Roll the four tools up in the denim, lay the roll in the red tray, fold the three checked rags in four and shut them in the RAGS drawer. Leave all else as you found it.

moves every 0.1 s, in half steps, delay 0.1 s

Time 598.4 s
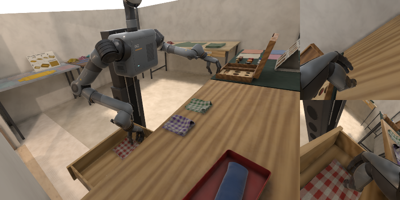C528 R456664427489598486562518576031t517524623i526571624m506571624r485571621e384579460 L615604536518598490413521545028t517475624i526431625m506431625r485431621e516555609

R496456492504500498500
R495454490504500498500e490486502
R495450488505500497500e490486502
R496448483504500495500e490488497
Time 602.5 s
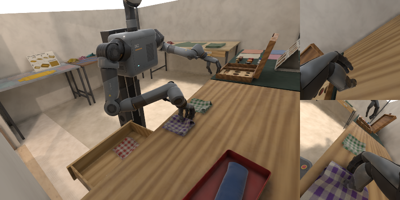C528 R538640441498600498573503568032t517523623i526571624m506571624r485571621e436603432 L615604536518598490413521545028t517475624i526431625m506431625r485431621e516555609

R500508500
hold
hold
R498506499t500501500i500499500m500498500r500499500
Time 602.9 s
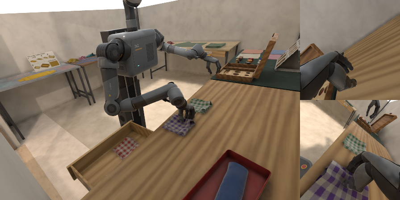C528 R538641441498600497573504568032t517522623i526571624m506571624r485571621e436603432 L615604537518598490413521545028t517475624i526431625m506431625r485431621e516555609

R497506497t500504500i500496500m500496500r500496500
R495506496m500496500
R497506495t500504500i500496500m500496500r500496500
R497508495t500504500i500496500m500496500r500496500
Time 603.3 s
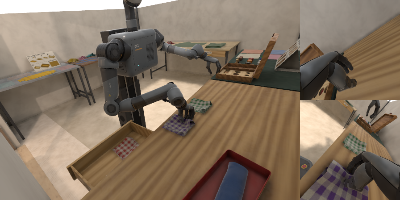C528 R537641441497600497573504568027t516525623i525568624m506568624r486568621e436603432 L615604536518598490413521545028t517475624i526431625m506431625r485431621e516555609

R494508495t500504500i500496500
Rt500501500i500499500m500501500r500497500
R498508496t501503500i500499500m500499500r500495500
R498506496t501506498i500497499m500497499
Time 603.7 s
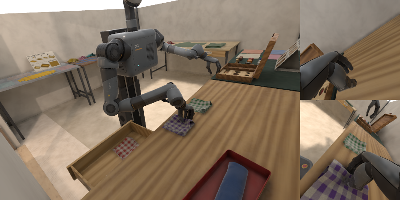C528 R536641440498600497573504568020t516529623i525565624m506565624r486564621e435602432 L615604537518598490413521545028t517475624i526431625m506431625r485431621e516555609

Rt501508498i500496499
Ri500496499r500498500
R500506500
Rm500499500
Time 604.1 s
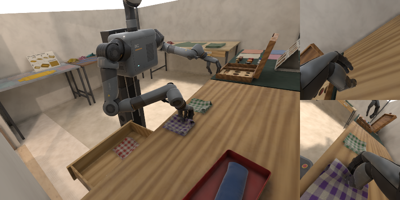C528 R536641440498600498573503568010t517535622i525561623m506562624r486559621e435602432 L615604536518598490413521545028t517475624i526431625m506431625r485431621e516555609

Ri500499500m500498500r500499500
hold
Rt501509498i500495499m500497499r500499500
Rt502518494i499490497m500495498r500499500
R498504499t502518493i499490496m500494498r500498500
R497504497t502515494i499491497m500494498r500498500
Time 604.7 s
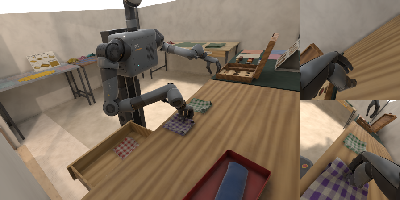C528 R536641440498600498573503568000t518541620i524557623m506559623r486558621e435602432 L615604536518598490413521545028t517475624i526431625m506431625r485431621e516555609

R495504496r500498500
R495504496i499490497m500494498r500498500
Rt502515494i499489496m500493498r500498500
R498506496r500498500
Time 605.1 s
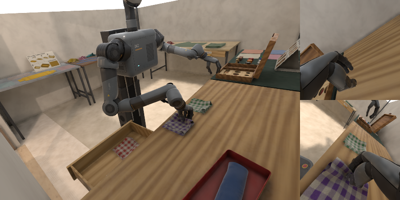C528 R536641439498600498573503568000t518542621i524557623m506558623r487556621e434602432 L615604536518598490413521545028t517475624i526431625m506431625r485431621e515555609

R498506496t502516493i499488496m500493498r500498500
Rr500498500
Rt502517493m500493497
Ri499488495m500493497r500498500
hold
R497504497i499487495m500492497
R497502497t502518492
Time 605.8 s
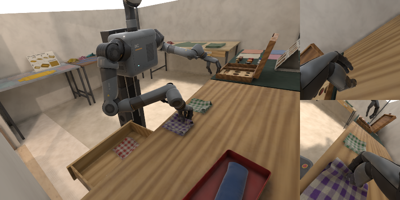C528 R536641439498600498573503568000t517542621i524557624m506557624r487553621e434602432 L615604537518598490413521545028t517475624i526431625m506431625r485431621e515555609

R498496499
R498490499r500499500
R498484499i499487495
R498480499m500493497r500499500
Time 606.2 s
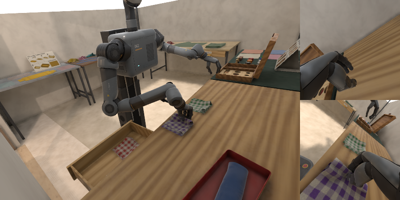C528 R535639439498600498573503568000t517542621i524557624m506556624r487552621e434602431 L615604536518598490413521545028t517475624i526431625m506431625r485431621e516555609

R498478496
R498476496e504500501
R495472496500500503500i499486495m500493497
R494470495
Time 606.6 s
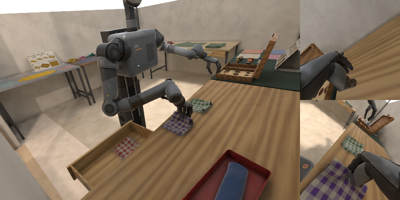C528 R535634438497600498573503568000t517542621i524556624m506556624r487551621e434602431 L615604536518598490413521545028t517475624i526431625m506431625r485431621e516555609

R492472494499500502500t503519492r500499500
R492478494i499486494m500492497
R495486496499500502500
Rr500499500
